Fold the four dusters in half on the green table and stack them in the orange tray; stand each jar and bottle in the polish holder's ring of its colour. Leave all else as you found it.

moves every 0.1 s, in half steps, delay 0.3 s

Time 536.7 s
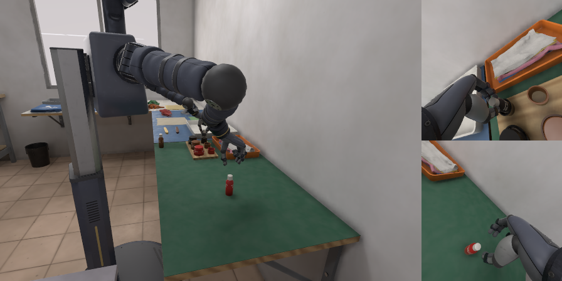C519 R521591450500600500590500543044t515518624i523576625m506577626r490540566l479539560e505511365 L488606602503600506410505457012t515471624i524442625m506445625r490457556l478458551e393523596

Lt500501500i500499500m500499500
L497500501t500502500i500498500m500498500
Lt501503500i500497500m500496500
Lt501504500i500496500m500495500
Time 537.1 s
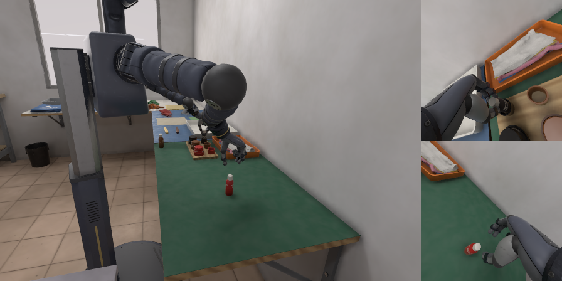C519 R521591451500600500590500543044t515518624i523576625m506577626r490540566l479539560e505511365 L488606602503600506410505457014t515472624i524441626m506445625r490457556l478458551e393523596

Lt500511500i500485500m500483500r500502504l501502503
L500500500t500511500i500485500m500483500r500501503l500501503
L500498500t500506500r500502507l501502505
L500484500r500501504l500501502
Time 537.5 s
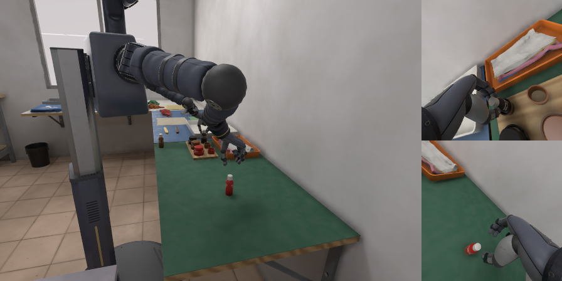C519 R521591451500600500590500543044t515518624i523576625m506577626r490540566l479539560e505511365 L488606602503600506410505457026t515477624i524435626m506438625r490457556l478458552e393523596

L500470500m501498500l500500502
L500468500r500500502l500500502
L501470498r500500502
L500474500r500500502
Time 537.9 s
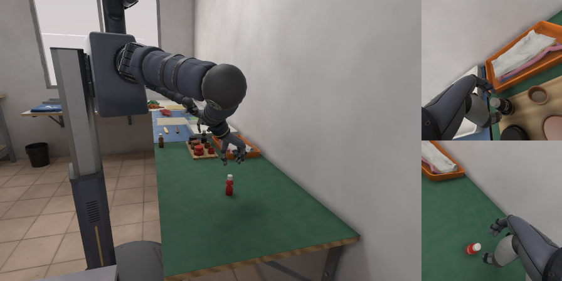C519 R521591451500600500590500543044t515518624i523576625m506577626r490540566l479539560e505511365 L488603602502600506410505457044t515483624i524424626m506424625r490459562l478460556e392522597

L500476500r500500502l500500502
L500478500e498484503
L500482500r500501501
Lr500501501l501501501
